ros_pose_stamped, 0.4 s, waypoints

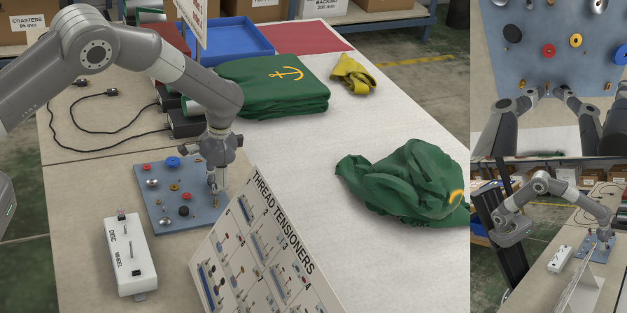R 581 391 918, -4 10 -99, -33 94 11, 14, tips 0 -20 176, 30 125 157, 0 18 178, -30 125 157. Base. Camera 604 -798 1872, 2 81 -59, 100 1 5
pose: {position: {x: 0.5808, y: 0.3906, z: 0.9182}, orientation: {x: 0.168, y: -0.984, z: -0.053, w: 0.010}}
gripper: {position: 0.0140}
thumb: {thumb_x: 0.0000, thumb_y: -0.0197, thumb_z: 0.1761}
index: {index_x: 0.0303, index_y: 0.1246, index_z: 0.1571}
middle: {middle_x: 0.0000, middle_y: 0.0176, middle_z: 0.1783}
ring: {ring_x: -0.0303, ring_y: 0.1246, ring_z: 0.1571}
base: {forward: 0.0000, left: 0.0000, turn_left: 0.000}

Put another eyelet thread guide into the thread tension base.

pose: {position: {x: 0.5806, y: 0.3905, z: 0.9163}, orientation: {x: 0.168, y: -0.984, z: -0.054, w: 0.009}}
gripper: {position: 0.0002}
thumb: {thumb_x: 0.0000, thumb_y: -0.0099, thumb_z: 0.1762}
index: {index_x: 0.0303, index_y: 0.1251, index_z: 0.1571}
middle: {middle_x: 0.0000, middle_y: 0.0075, middle_z: 0.1785}
ring: {ring_x: -0.0303, ring_y: 0.1251, ring_z: 0.1571}
base: {forward: 0.0001, left: 0.0000, turn_left: 0.000}
